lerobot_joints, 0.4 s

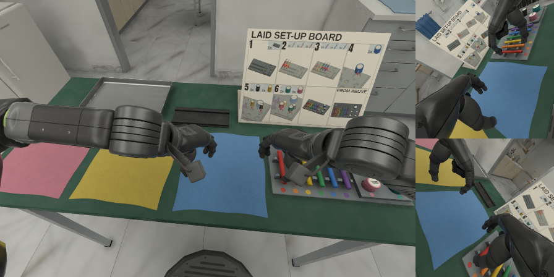R joints 53 52 -49 142 54 -86 43, 351 -133 105, 0 0 -100, 85 52 0, 63, tips 15 8 125, 24 86 125, 6 86 126, -10 41 66, -22 39 59. L joints 84 44 -84 139 53 -76 63, 343 59 103, 0 0 -100, -82 57 0, 64, tips 15 -8 125, 24 -86 125, 6 -87 125, -10 -40 66, -21 -40 59. Torso joints 283. Base. Head 6 49. Camera 93 7 517, 62 7 -78, 10 -100 -1
{"right_j1.pos": 53.3, "right_j2.pos": 51.9, "right_j3.pos": -48.9, "right_j4.pos": 141.6, "right_j5.pos": 54.4, "right_j6.pos": -86.4, "right_j7.pos": 43.1, "right_grip.pos": 66, "right_thumb_x.pos": 14.7, "right_thumb_y.pos": 7.5, "right_thumb_z.pos": 124.5, "right_index_x.pos": 24.1, "right_index_y.pos": 85.8, "right_index_z.pos": 125.3, "right_middle_x.pos": 6.2, "right_middle_y.pos": 85.9, "right_middle_z.pos": 125.7, "right_ring_x.pos": -10.0, "right_ring_y.pos": 40.6, "right_ring_z.pos": 65.7, "right_little_x.pos": -21.6, "right_little_y.pos": 39.4, "right_little_z.pos": 59.3, "left_j1.pos": 84.0, "left_j2.pos": 43.6, "left_j3.pos": -84.2, "left_j4.pos": 139.1, "left_j5.pos": 53.3, "left_j6.pos": -76.2, "left_j7.pos": 63.0, "left_grip.pos": 66, "left_thumb_x.pos": 14.9, "left_thumb_y.pos": -7.9, "left_thumb_z.pos": 124.5, "left_index_x.pos": 23.5, "left_index_y.pos": -86.5, "left_index_z.pos": 125.0, "left_middle_x.pos": 5.9, "left_middle_y.pos": -86.5, "left_middle_z.pos": 125.2, "left_ring_x.pos": -9.7, "left_ring_y.pos": -40.4, "left_ring_z.pos": 66.1, "left_little_x.pos": -20.9, "left_little_y.pos": -39.6, "left_little_z.pos": 59.4, "t1.pos": 282.7, "forward.pos": 0.0, "left.pos": 0.0, "turn_left.pos": 0.0, "pan.pos": 5.6, "tilt.pos": 48.7}

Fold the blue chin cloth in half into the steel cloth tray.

{"right_j1.pos": 55.2, "right_j2.pos": 42.6, "right_j3.pos": -53.6, "right_j4.pos": 139.4, "right_j5.pos": 44.3, "right_j6.pos": -97.4, "right_j7.pos": 56.1, "right_grip.pos": 66, "right_thumb_x.pos": 14.7, "right_thumb_y.pos": 7.3, "right_thumb_z.pos": 124.5, "right_index_x.pos": 24.0, "right_index_y.pos": 86.0, "right_index_z.pos": 125.3, "right_middle_x.pos": 6.2, "right_middle_y.pos": 86.1, "right_middle_z.pos": 125.8, "right_ring_x.pos": -10.0, "right_ring_y.pos": 40.6, "right_ring_z.pos": 65.7, "right_little_x.pos": -21.3, "right_little_y.pos": 39.4, "right_little_z.pos": 59.4, "left_j1.pos": 82.7, "left_j2.pos": 44.3, "left_j3.pos": -83.8, "left_j4.pos": 138.5, "left_j5.pos": 49.2, "left_j6.pos": -83.5, "left_j7.pos": 73.8, "left_grip.pos": 67, "left_thumb_x.pos": 15.1, "left_thumb_y.pos": -7.6, "left_thumb_z.pos": 124.5, "left_index_x.pos": 23.5, "left_index_y.pos": -86.7, "left_index_z.pos": 124.9, "left_middle_x.pos": 5.9, "left_middle_y.pos": -86.7, "left_middle_z.pos": 125.2, "left_ring_x.pos": -9.7, "left_ring_y.pos": -40.4, "left_ring_z.pos": 66.1, "left_little_x.pos": -20.7, "left_little_y.pos": -39.6, "left_little_z.pos": 59.6, "t1.pos": 282.6, "forward.pos": 0.0, "left.pos": 0.0, "turn_left.pos": 0.0, "pan.pos": 5.8, "tilt.pos": 48.6}
